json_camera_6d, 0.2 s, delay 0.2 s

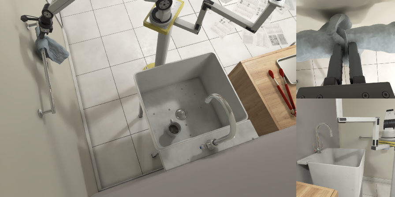R -614 -361 1131, -57 45 69, -32 -89 32, 9. Camera 1943, 3 -35 -94
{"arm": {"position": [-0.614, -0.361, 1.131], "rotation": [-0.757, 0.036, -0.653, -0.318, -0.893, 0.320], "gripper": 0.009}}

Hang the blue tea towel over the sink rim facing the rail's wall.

{"arm": {"position": [-0.613, -0.361, 1.129], "rotation": [-0.760, 0.039, -0.649, -0.319, -0.892, 0.320], "gripper": 0.004}}
